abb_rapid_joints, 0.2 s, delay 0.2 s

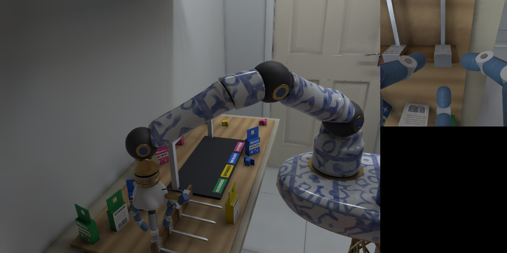R joints -54 53 -21 63 18 66 -26, 492 412 105, 0 0 -100, 50 87 0, 44, tips 0 -30 147, 26 15 146, -26 15 146. Torso joints 581. Base. Camera 147 926 673, 36 -83 -42, -93 -37 -7
MoveAbsJ [-54.0,53.5,-20.5,63.0,18.0,66.3,-26.1], vmax, fine, tool0;
g_MoveTo 44.0;
Set_thumb [0.0,-30.5,146.9];
Set_index [25.5,15.3,146.1];
Set_middle [-25.6,15.0,146.2];
Set_torso [581.3];
Set_base [0.0,0.0,0.0];

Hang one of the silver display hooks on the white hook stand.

MoveAbsJ [-53.5,56.4,-19.5,64.5,18.4,61.9,-26.6], vmax, fine, tool0;
g_MoveTo 32.1;
Set_thumb [0.0,-22.4,146.9];
Set_index [20.7,12.0,146.6];
Set_middle [-20.5,11.7,146.7];
Set_base [0.1,0.1,0.0];
